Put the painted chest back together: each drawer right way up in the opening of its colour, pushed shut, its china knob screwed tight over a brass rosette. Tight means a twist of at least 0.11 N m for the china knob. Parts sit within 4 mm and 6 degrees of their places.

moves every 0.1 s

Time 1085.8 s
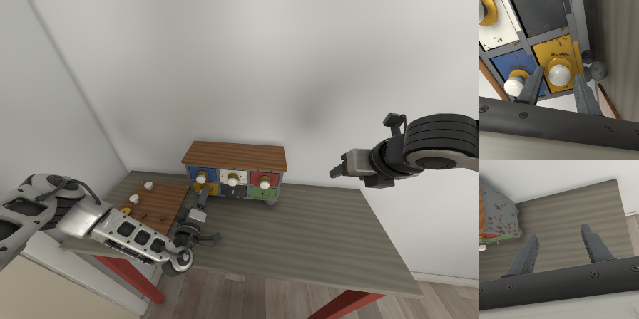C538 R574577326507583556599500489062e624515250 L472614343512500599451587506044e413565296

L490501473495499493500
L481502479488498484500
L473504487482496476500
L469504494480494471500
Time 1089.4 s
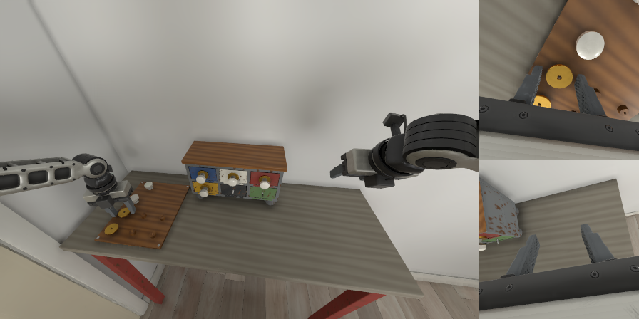C538 R574577326507583556599500489062e624515250 L401630333500600500598500522050e383540272

L500500500500500500478
L500500500
hold
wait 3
L500492500
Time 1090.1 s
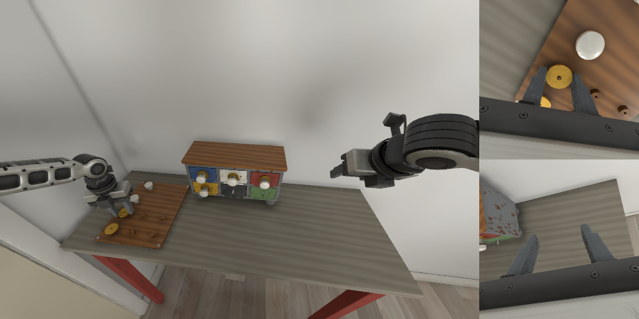C538 R574577326507583556599500489062e624515250 L401630333500600500598500522036e383540272

L503484500502500500500
L516478500508500499500
L532477500515500499500
L546483501521500498500
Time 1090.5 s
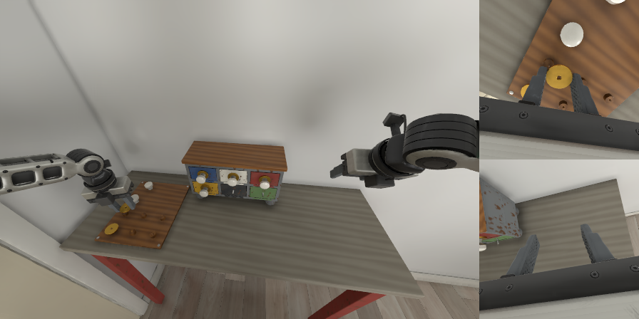C538 R574577326507583556599500489062e624515250 L406623333501600508598498522036e381538266

L554491501525500497500
L556496501526500496500
L556497500526500496500
L554497500525500497500e507506518
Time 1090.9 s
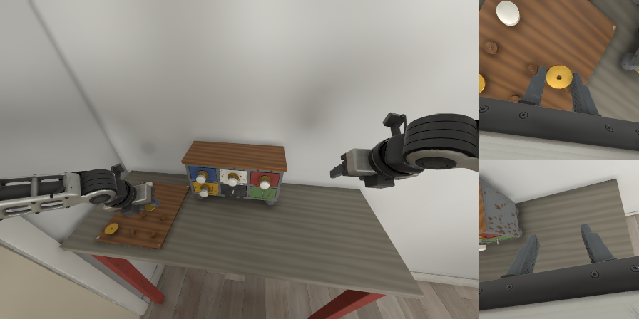C538 R574577326507583556599500489062e624515250 L431619333505588547597485518036e380539264

L552496501525500497500e513512526
L553496502526500497500e518522532
L556497500527500496500e527532538
L559495502528500496500
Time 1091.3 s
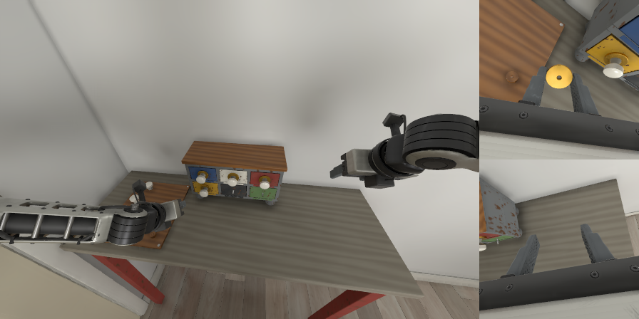C538 R574577326507583556599500489062e624515250 L452618333508568572597477512036e388548278

L560494502528500496500
L559495503529500496500
L559495503529500496500e558548524
L557494505527501497500e560540518
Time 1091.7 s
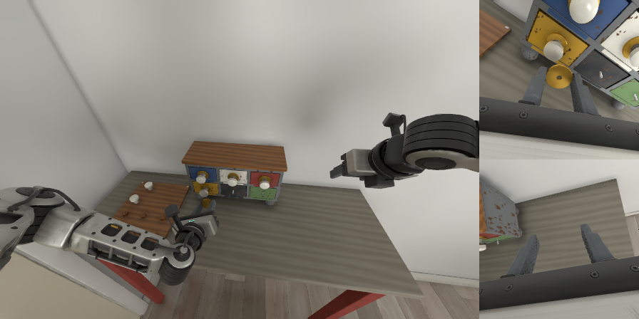C538 R574577326507583556599500489062e624515250 L480616334511527596595468499036e410569292

L553494510524501497500e557531512
L540496514518500498500
L523497515510500499500
L509499512
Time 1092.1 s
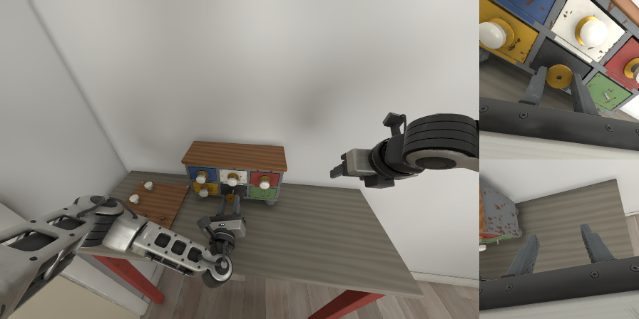C538 R574577326507583556599500489062e624515250 L497614338511501599594467490036e429579295

L502500506
L500500501500500500500
hold
hold
L499500501
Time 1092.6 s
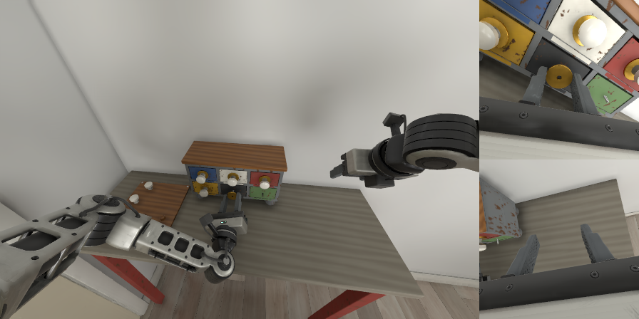C538 R574577326507583556599500489062e624515250 L498614340512500599594467489036e429578295

L499500503
L500500505
L501500506
L501500506
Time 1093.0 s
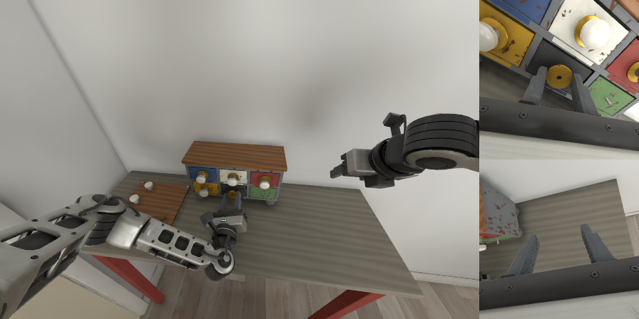C538 R574577326507583556599500489062e624515250 L498614342512500599594467489036e430578296

L501500506
L501500506
L501500506
L500499505
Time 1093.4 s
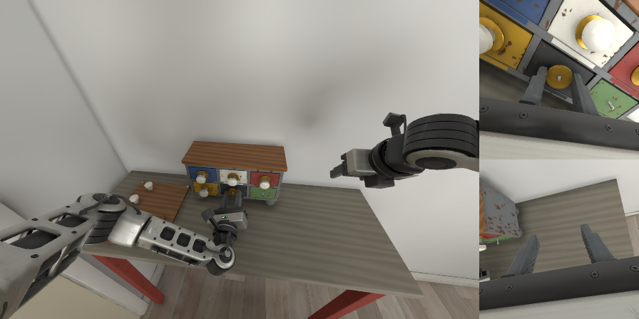C538 R574577326507583556599500489062e624515250 L498614345512500599594467489036e430578296

L500499503
hold
hold
L500500500500500500514
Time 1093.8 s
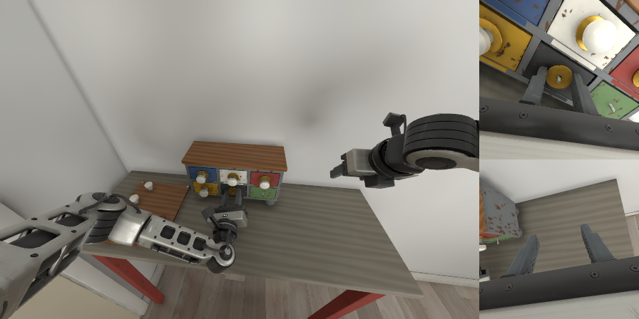C538 R574577326507583556599500489062e624515250 L498614346512500599594467489036e430577296

hold
hold
hold
hold
L499500494
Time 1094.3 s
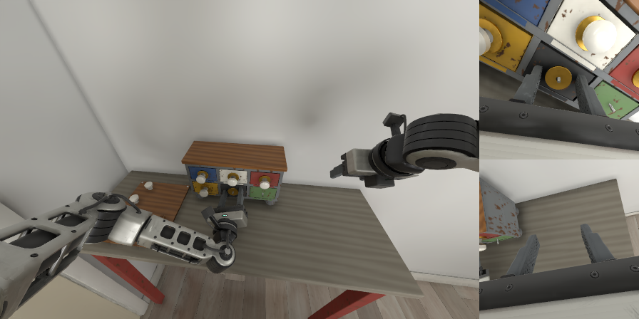C538 R574577326507583556599500489062e624515250 L498614346512500599594467489050e430577296

L498500486
L494501479498500499500
L486500476495500498500e486498496
L469499479487500496500e465486494
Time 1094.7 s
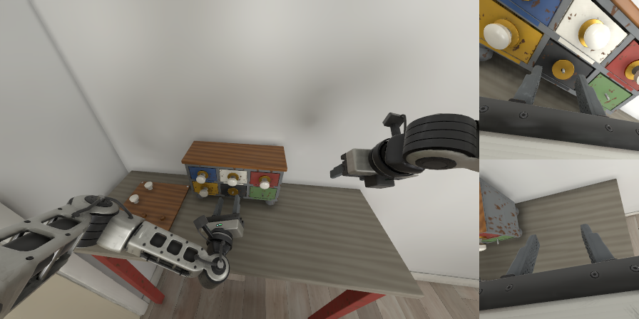C538 R574577326507583556599500489062e624515250 L494614336512506599593464491050e426578295

L451498485479500493500e444472489
L441498492474499491500e433460481
L438499498471497491500e433451473
L438499504470495491500e440447466
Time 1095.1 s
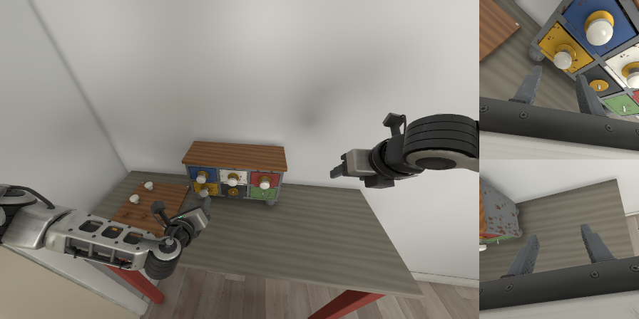C538 R574577326507583556599500489062e624515250 L469614334512543590588453510050e400562287

L440499509470493491494e450449461
L446500514472492492500e466459465
L453501518474491493500e480469476
L458502521475491494500
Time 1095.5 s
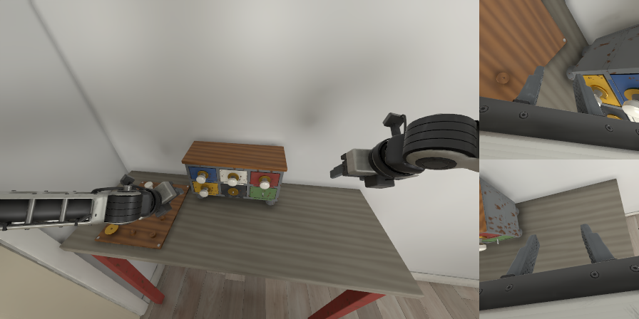C538 R574577326507582556599500489062e624515250 L448613339509570571580453536044e384544273

L460502523475490495500
L460501524476489496500
L460502525475488497500
L458503526474487498500
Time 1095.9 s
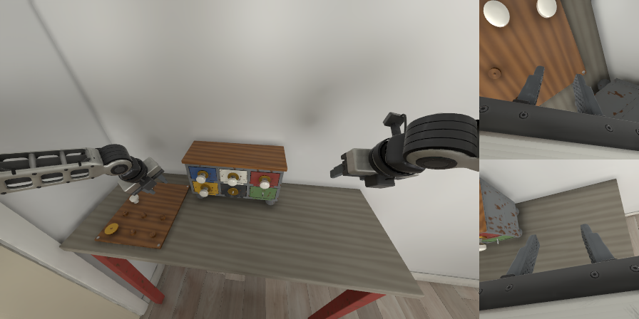C538 R574577326507582556599500489062e624515250 L428614352505592538568469567044e385539275

L461503525475488499500
L465503523478489500500
L468504521480490501500
L474506517484492501500
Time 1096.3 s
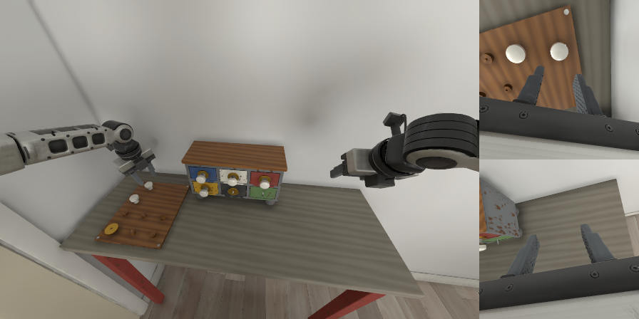C538 R574577326507583556599500489062e624515250 L414615361501600508556493583044e395539288

L482510511489494501500
L489510506494496502500
hold
hold
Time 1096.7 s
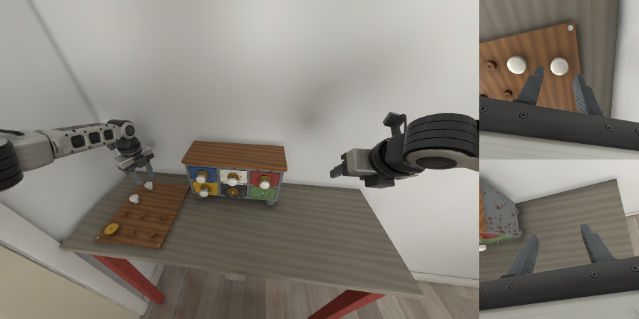C538 R574577326507583556599500489062e624515250 L410618364500600500552500585044e402542295

hold
L499506500
L500513500
L500519500
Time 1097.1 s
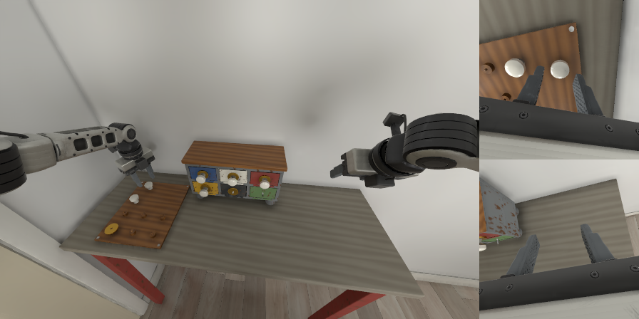C538 R574577326507583556599500489062e624515250 L410621364500600500552500585044e403543295

L500520501
L500516500
L500510500
L499505500
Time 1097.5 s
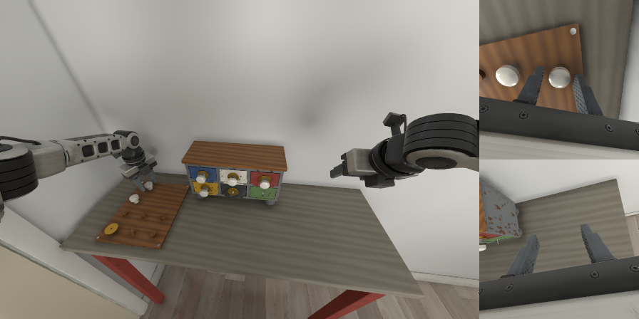C538 R574577326507583556599500489062e624515250 L410628364500600500552500585044e405547296

Le501497500
L500501500
hold
hold
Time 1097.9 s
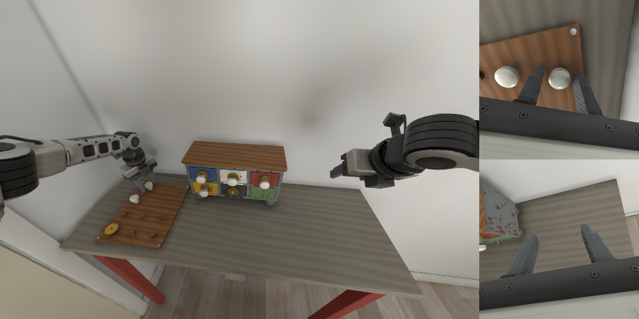C538 R574577326507583556599500489062e624515250 L410628364500600500552500585044e405547297

L500500500500500500477
hold
hold
hold
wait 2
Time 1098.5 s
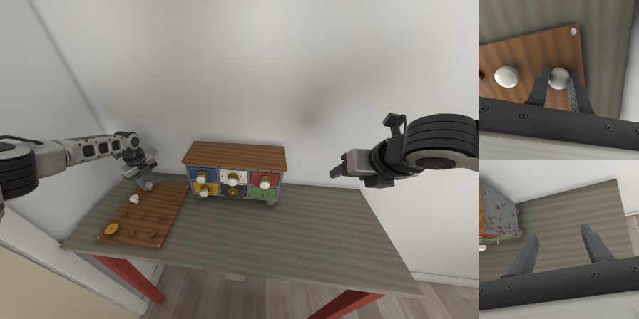C538 R574577326507583556599500489062e624515250 L410628364500600500552500585028e405547297

L500492500500500500504
L502484499501499500500
L511482493506497499500
L521484487511495498500
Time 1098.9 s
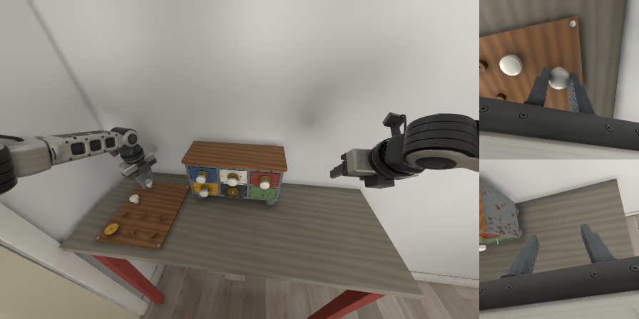C538 R574577326507583556599500489062e624515250 L413623362500600506550495587028e401543294

L528488481514493497500
L535496478517491496500
L541502474520490494500
L544504472521490493500
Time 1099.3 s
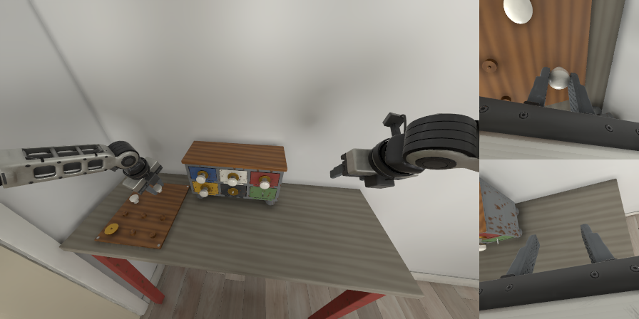C538 R574577326507583556599500489062e624515250 L428621352503594533537468587028e389540281

L544504473521490492500
L544504473520490491500
L544504474520491491500
L544503475522491490500e507520505
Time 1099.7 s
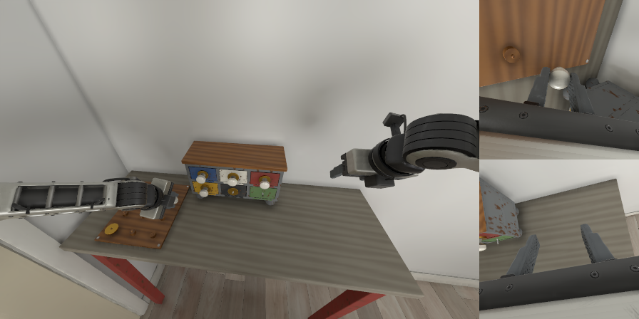C538 R574577326507583556599500489062e624515250 L447623340507580560520440577028e386545276

L546502476523491489500
L549499479524491487500
L553495483527491485500
L557490488529492483500
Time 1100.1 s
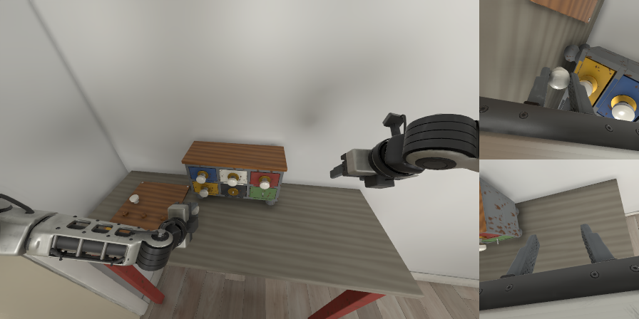C538 R574577326507583556599500489062e624515250 L466623332511555583500417555028e395561282

L560486494530493481500e551555514
L558483500530494481500e556548512
L552484507527496483500e553537508
L541486512521498486500e543525505
